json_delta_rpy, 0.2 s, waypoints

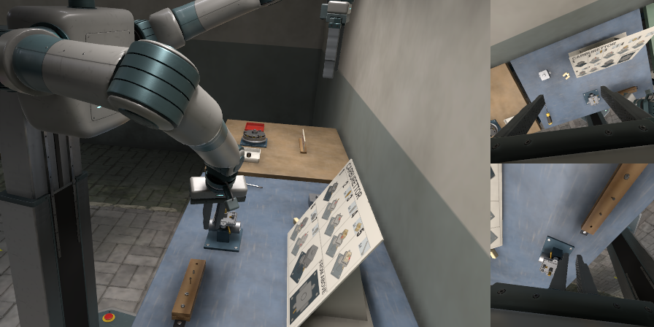R 422 -32 116, -23 39 -89, -86 -51 0, 17. L 651 207 501, 0 0 -100, 0 -100 0, 128. Base. Camera 743 -910 660, -25 90 -37, 96 29 6

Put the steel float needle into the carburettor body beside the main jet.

{"right": {"position": {"x": -3.7, "y": -19.0, "z": -3.7}, "rotation": {"roll": 3.6, "pitch": 2.1, "yaw": 16.4}}, "left": {"position": {"x": 0.0, "y": -0.3, "z": -0.1}}}
